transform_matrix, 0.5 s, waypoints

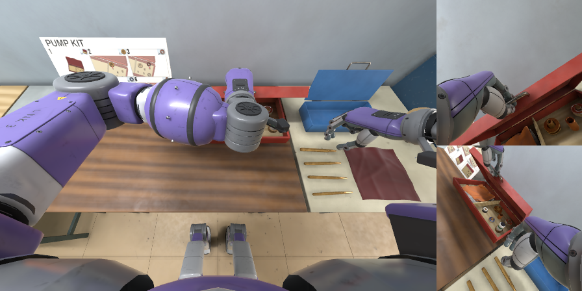R 331 -331 974, 0 0 -100, 90 43 -1, 21, tips 15 29 125, 24 65 125, 6 65 125, -10 40 66. L 471 -62 1015, 54 -1 -84, -84 0 -54, 0, tips 15 -42 123, 24 -50 125, 6 -50 124, -10 -43 55. Base. Head 0 63. Camera 134 0 1332, 45 0 -89, 0 -100 0
right matrix: -0.427 0.904 -0.004 0.331 0.904 0.427 -0.005 -0.331 -0.003 -0.006 -1.000 0.974; gripper: 0.021; thumb: 0.015 0.029 0.125; index: 0.024 0.065 0.125; middle: 0.006 0.065 0.125; ring: -0.010 0.040 0.066
left matrix: -0.004 -0.840 0.543 0.471 -1.000 -0.002 -0.011 -0.062 0.011 -0.543 -0.840 1.015; gripper: 0.000; thumb: 0.015 -0.042 0.123; index: 0.024 -0.050 0.125; middle: 0.006 -0.050 0.124; ring: -0.010 -0.043 0.055
base: 0.000 0.000 0.000
head: 0.001 1.099

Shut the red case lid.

right matrix: -0.427 0.904 -0.003 0.331 0.904 0.427 -0.005 -0.331 -0.003 -0.005 -1.000 0.974; thumb: 0.015 0.028 0.125
left matrix: -0.001 -0.747 0.664 0.413 -1.000 -0.005 -0.007 -0.063 0.009 -0.664 -0.747 0.921; thumb: 0.016 -0.050 0.120; index: 0.022 -0.046 0.123; middle: 0.006 -0.051 0.123; ring: -0.010 -0.043 0.056
